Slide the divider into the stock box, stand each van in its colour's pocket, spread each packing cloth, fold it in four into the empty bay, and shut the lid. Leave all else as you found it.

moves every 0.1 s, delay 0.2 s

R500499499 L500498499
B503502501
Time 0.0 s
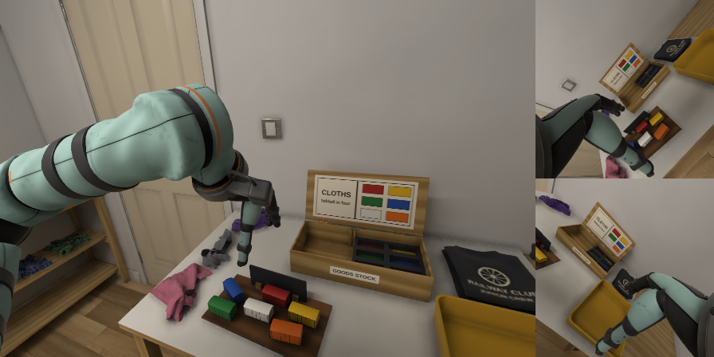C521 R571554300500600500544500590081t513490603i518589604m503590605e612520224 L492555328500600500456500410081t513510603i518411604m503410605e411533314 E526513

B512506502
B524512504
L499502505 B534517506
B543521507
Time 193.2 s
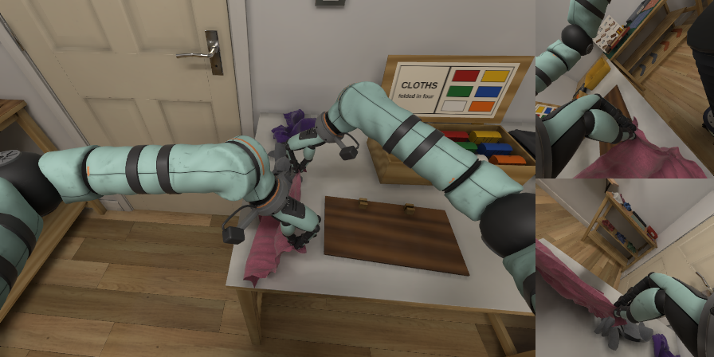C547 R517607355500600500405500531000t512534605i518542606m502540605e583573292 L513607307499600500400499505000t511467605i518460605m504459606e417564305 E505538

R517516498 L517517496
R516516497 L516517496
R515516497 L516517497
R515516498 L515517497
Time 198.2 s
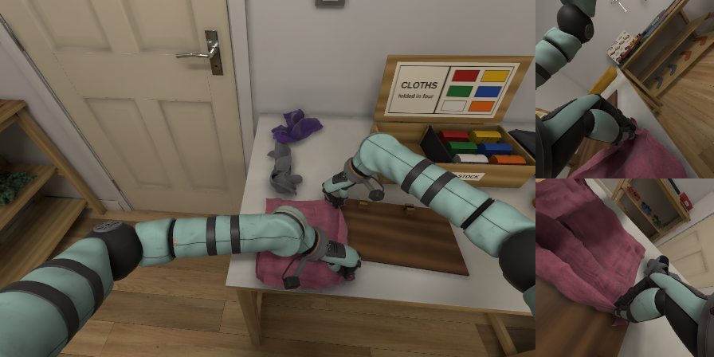C547 R544636352526596498408526530000t512535605i518542606m502540605e590582285 L540637305526596498404526504000t511466605i518461605m504459606e435594296 E505538

hold
R499498499
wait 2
R500499499t504527486i497480490 L500498499t505470485
R501499499t503518491i498487494m502497497 L501498498t504479490i498509495m500505496
R502498498t501500498i499503499m502509500 L502499498t502498497i500492501m499492499
R502498498t501488500i499514500m501514500 L502499499t501511499i500482501m499483500
R502498499t501486500i499518500m501516501 L502498499t502514500i499483500m500484500
R502498499t501485501i500515500 L502498498t501515500i499486499m500488500
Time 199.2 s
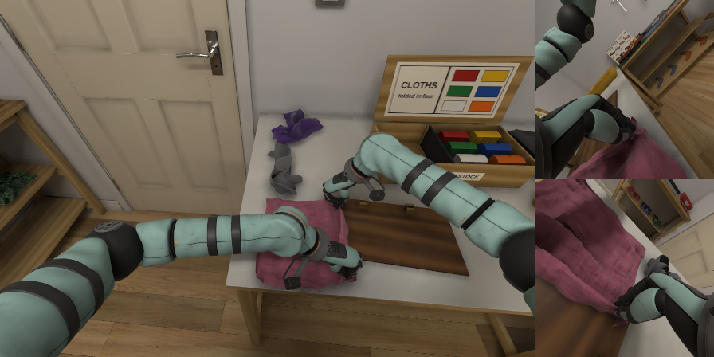C547 R544636352526596498408526530000t511534604i518544605m503545604e590582285 L540638305526596498404526504000t511466604i518456605m504455605e435594296 E505538

R502498499t500493501i500506500m500505501 L501498498t500507501i500495500m500496500
R502498498t500498500i500500499m500501500e501497501 L501498498t500502500
R502498498i500498500 L502498498
L502498499i500501500
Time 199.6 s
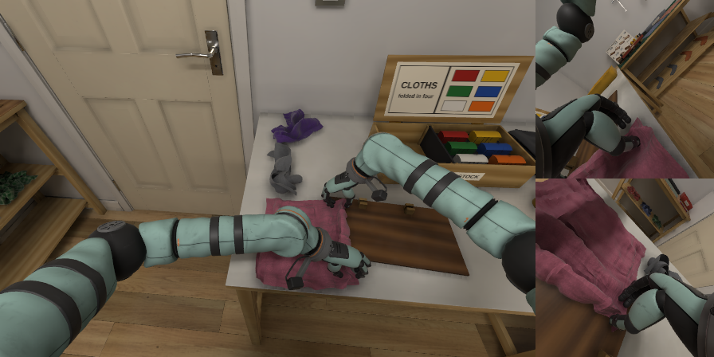C547 R545636352526596498408526530026t513520605i518559605m504558605e591582285 L541637305526596498404526504026t513479604i517441605m504442605e436594296 E505538

hold
hold
L499499499
hold
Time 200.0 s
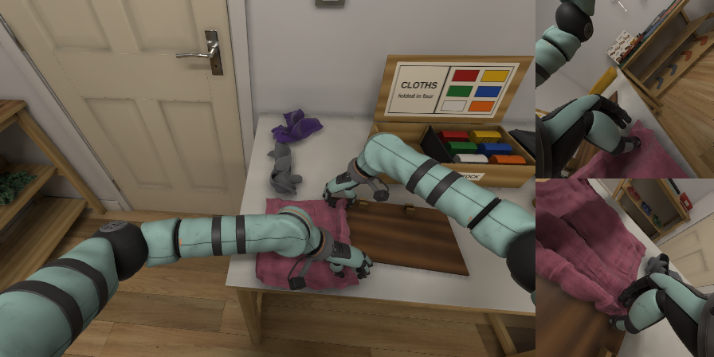C547 R546636352526596498408526530024t513521604i518558605m503558605e592581285 L542637305526596498404526504025t513479604i518442605m503442605e437594296 E505538

R500496499t500497500i500503500m500503500 L499496499t500503500i500497500m500498500
R501484498 L500483499500499501500
R503472496501502501500 L498471500500498501500m500498500
R505472491501508502500 L486472503499493502500t500501500
R507478486501512503500 L473479508499488503500
R507485484502514504500 L466486510498485504500e471497498
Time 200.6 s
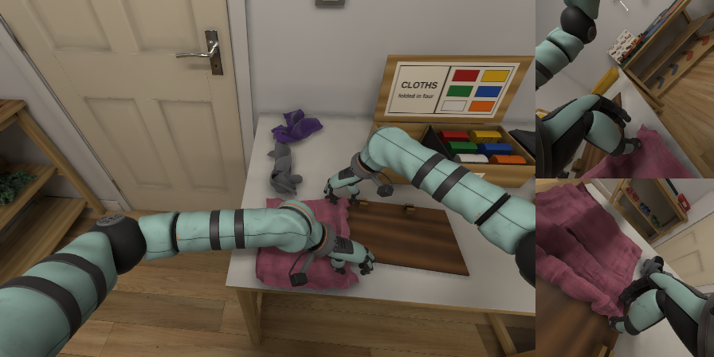C547 R547630351526597498409525532029t513518604i518560605m503560605e594579284 L542631305526597498403526503030t513482604i518439605m503440605e436591298 E505538

R506490483502515504500 L464490511498484504500
R507493483502515504500 L464491512499484504500
R507493484502515504500 L464491512498484505500
R507493483502515504500 L465492511498484505500
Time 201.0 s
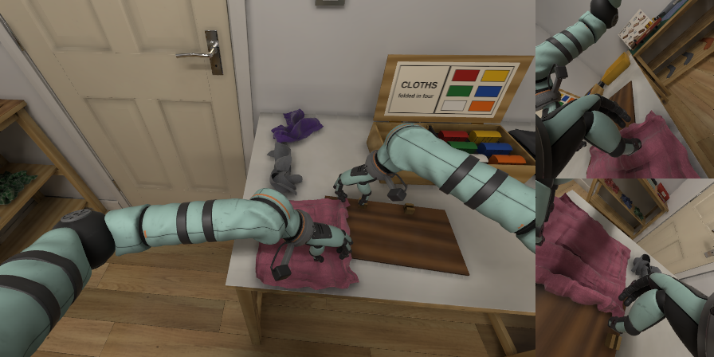C547 R550623344519598496417518553030t513518604i518560605m503560605e607576276 L526624311520598501404519478030t513482604i518439605m503440605e421588297 E505538

R507493483502515504500 L465492511498484505500
R507492484502514504500 L465492512498484505500
R507492484502514504500 L465492512498484505500
R507493483502515504500 L464492512498484505500
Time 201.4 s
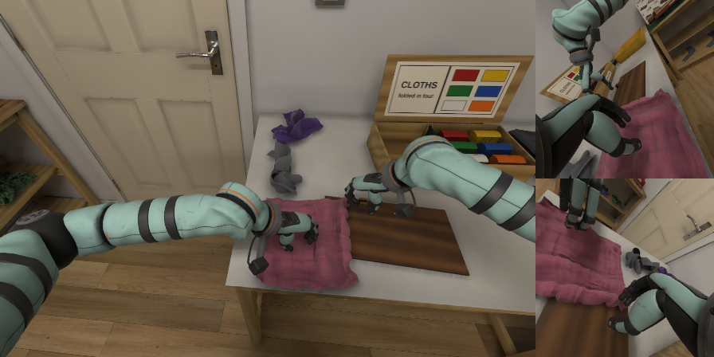C547 R553620337512599496431511572030t513518604i518560605m503560605e615575268 L510621316512599502412512454030t513482604i518439605m503440605e409584295 E505538

R507493483502515504500 L465491512499485505500
R507493485502514504500 L468492511499486504500
R506493486502512504500 L471493510499487504500
R504494488501510503500 L475494508499489504500
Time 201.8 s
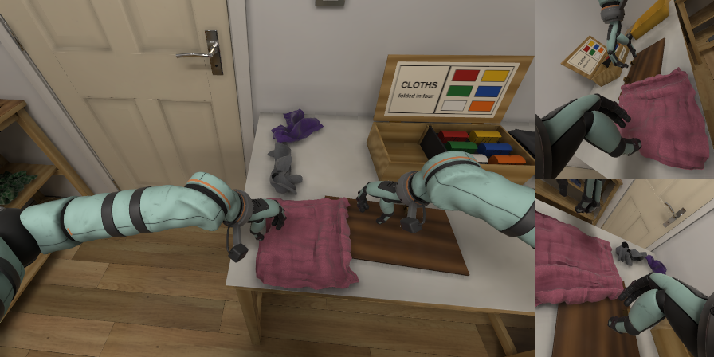C547 R556617330505600498449504586030t513518604i518560605m503560605e621573260 L494617322505600502425505434030t513482604i518439605m503440605e400578292 E505538

R503496490501508502500 L481495506499491503500
R503497494501505501500 L488496503499494502500
R502498496500503501500 L492497502500497501500
hold
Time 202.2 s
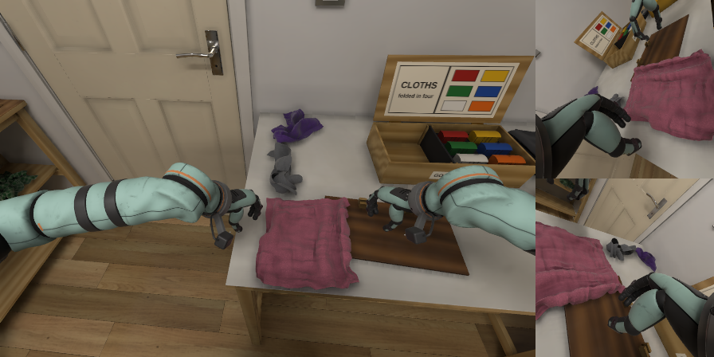C547 R558616326500600500461500592030t513518604i518560605m503560605e623573256 L485616325501600501435501424030t513482604i518439605m503440605e397575291 E505538

hold
hold
R493502501500503499500t500495500i500505500m500505500 L505503499500496500500t500506500i500495500m500494500
R486506503500505499500t500489500i500511500m500511500 L511507500500493500500t500511500i500489500m500489500
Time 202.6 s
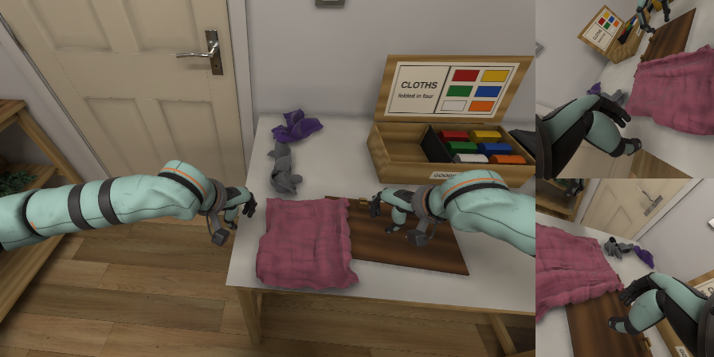C547 R559616325500600500463500593030t513518604i518560605m503560605e624572255 L483615326500600500437500422030t513482604i518439605m503440605e396574291 E505538

R483508504500506500500t500484500i500516500m500516500 L514510500500492500500t500516500i500484500m500484500
R482509505501507500500t500482500i500518500m500518500 L516511500500491500500t500518500i500482500m500482500
R481509505501507500500t500482499i500515500m500518500 L516511500500491500500t500518499i500483499m500482500
R481508504500507500500t500487499 L516510500500491500500
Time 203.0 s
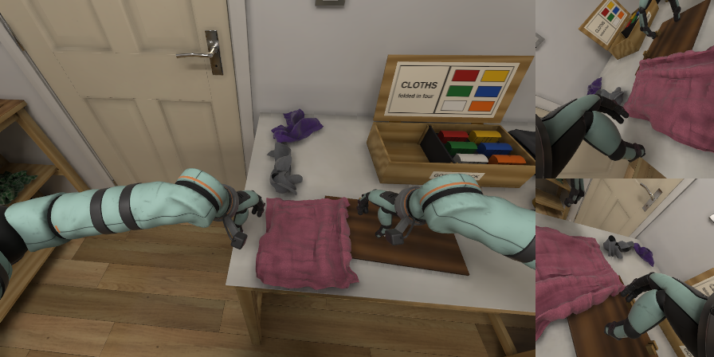C547 R552620327500600500472500596060t513504605i518576606m503576606e619578261 L489620326499600500448500415061t512497605i518423606m503424606e403579294 E505538

R481509504500507500500i500506499 L516511500500491500500
R481509504501507500500 L515512500500491500500
R483511504500507499500 L514513500500491500500
R485512504500506499500 L512514500501493500500
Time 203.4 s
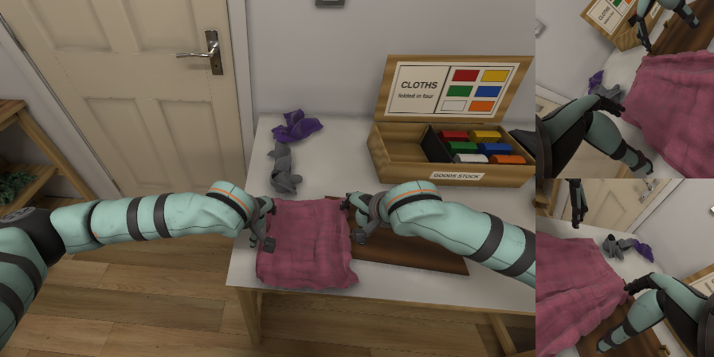C547 R544624329500600500482500598081t512491604i518586605m503588605e613583265 L495625327499600499459499409081t512509604i518412605m503412606e410583296 E505538

R488514503500505500500 L508515499501495499500
R492516501 L505515499500497499500
R496515499501501500500 L502514499500499500500
R499512499 L500511499
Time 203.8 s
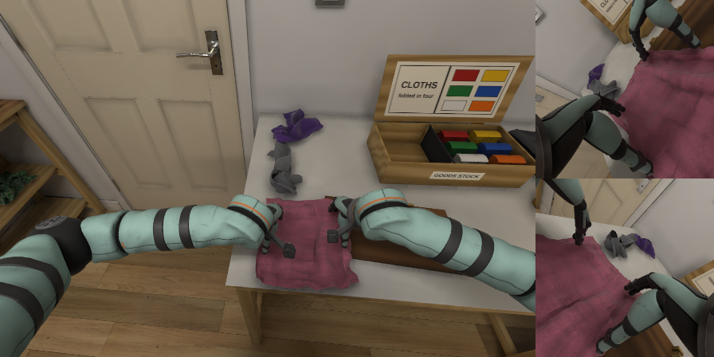C547 R538631331500600499490501600081t512491604i518588605m503588605e605591269 L500633327500600499468499405081t512509603i518412605m503412606e418590295 E505538

R500509499 L499508499
R500507499 L499507499
R500505499 L500505499
R499502499 L500502499
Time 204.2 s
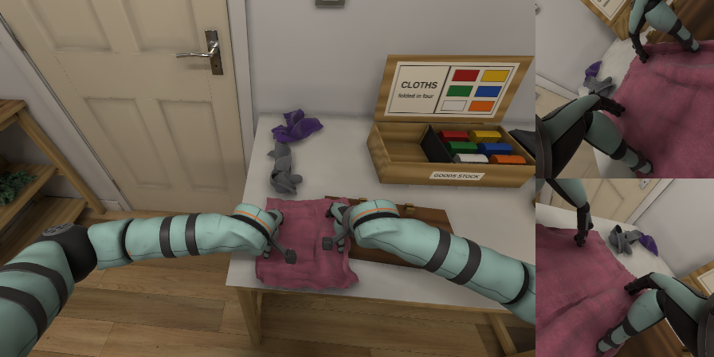C547 R538637331501600500491500600081t512491604i518588605m503588605e604593268 L500638327500600499468499405081t512509603i518412605m503412606e418592294 E505538

R499500499
hold
hold
hold
hold
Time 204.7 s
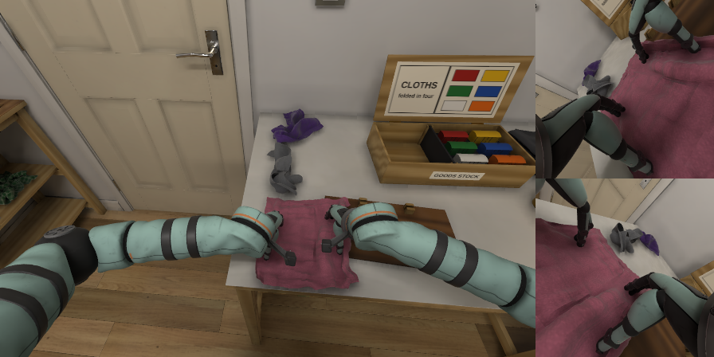C547 R538638331501600500491500600081t512491604i518588605m503588605e603594268 L500639327500600500468499405081t512509603i518412605m503412606e419593293 E505538

R500499499 L499500499
R503500499 L498500499
R506500499 L496500500
R507500498 L495500500
R508500498 L494500500
R508500499 L494500500m500501500
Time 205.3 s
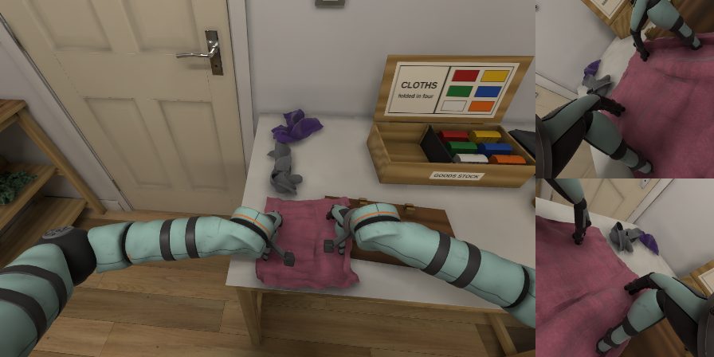C547 R540638331501600501490499600081t512491604i518588605m504589605e605593267 L499639328500600500468500405081t512509603i518412605m504411605e417593293 E505538

R507500499 L495500500
R508500499 L495499500m499502500
R509500499m498498500 L494499500
R508500499 L495500499
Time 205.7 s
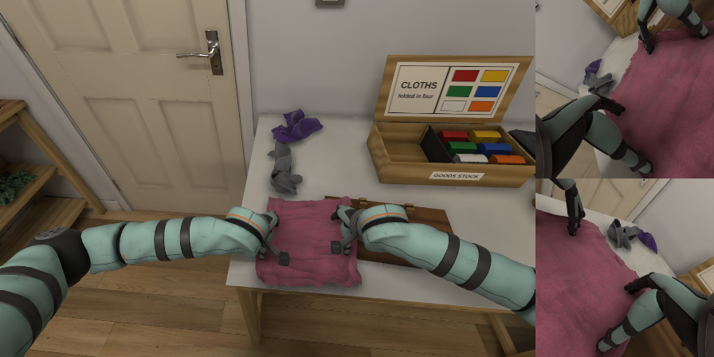C547 R543638331500600501490499600081t513491604i518588605m505590605e607593265 L497639328500600500468500405081t512509603i518412605m505411605e415592293 E505538

R508500499 L495500499m499502500
R508500498m498498501 L494500500m498503501
R508500498m498498501 L494500500
R508500499m498497501 L494500500
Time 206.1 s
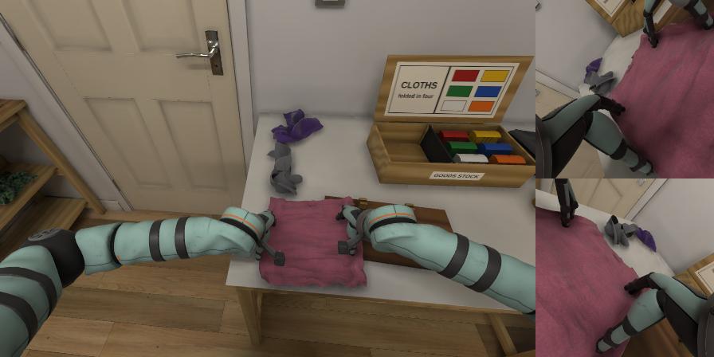C547 R546638331500600501490499600081t513491604i518588605m504589605e610591263 L495639328500600500468500405081t512509603i518412605m504411605e413592292 E505538

R508500499 L495500500
L496500500
Rm497497501 Lm497504501
hold
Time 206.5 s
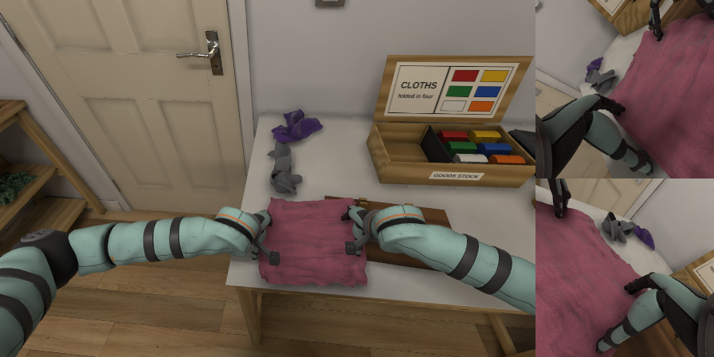C547 R549638331500600501490499599081t513491604i518588605m504589605e611590262 L493639328500600500468500405081t512509603i518412605m504411605e412592292 E505538

Rm497497501 Lm497504501
R501501499 Lm498504501
R501500499m498497501 L499499500m498505501
R501495499m498496501 L499495500
R501490500 L500490499
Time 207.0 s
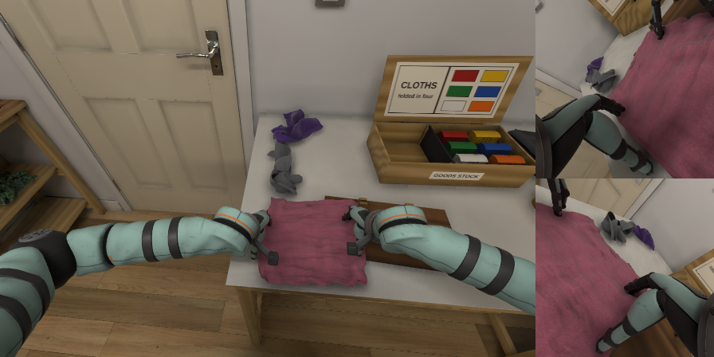C547 R549638331500600501490499599081t513491604i518588605m503589605e611590262 L493639328500600500468500405081t512509603i518412605m503411605e411592292 E505538

R500488500m501499500 L501488499m500499500
R500490499m502502499 L500490499m501497499
Rm502503499 Lm502497499
R499497499 L499497499
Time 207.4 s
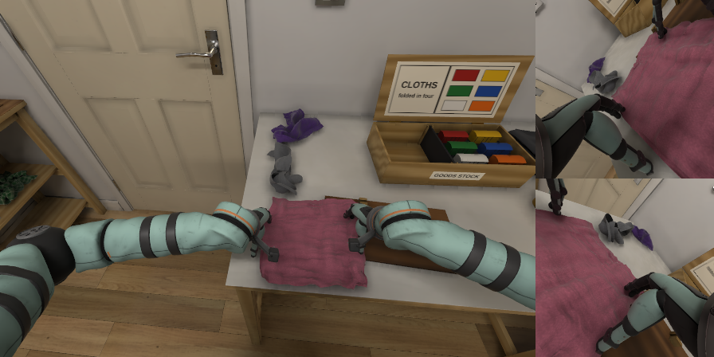C547 R549635330501600501490500600081t513491604i518588605m502585606e612589262 L493636328500600500468500405081t512509603i518412605m502415606e411590292 E505538

hold
hold
Rt500502501i500497501m500497500 L501498500500499500500t500494501i500505501m500503500
R500498498500501500500t500507501i500492501m500491500 L502498500t500488501i500511501m500509500
R501497498500502500500t500512501i500488500m500488500 L502497501500498500500t500485500i500514500m500513500
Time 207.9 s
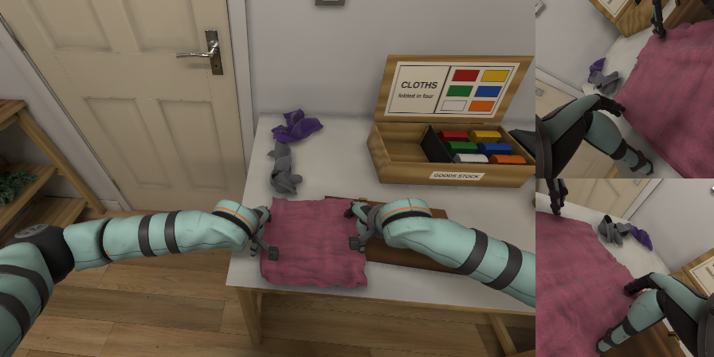C547 R549634330501600500491500600081t513491604i518588605m503588605e612588262 L493635328500600499468499405081t512509603i518412605m504412605e411590292 E505538

R502496498500502500500i500490499m500488500 L503496501500496500500t500488500i500511500m500512500
R502496498500502500500t500509500i500491499m500488500 L504496502501496500500t500489500i500510500m500512500
R501497497500502500500t500505499i500489500m500488500 L504496502501496500500t500487500i500512500m500512500
R501497497500503500500t500503498i500487500m500488500 L504496502500496500500t500492500i500511500m500512500
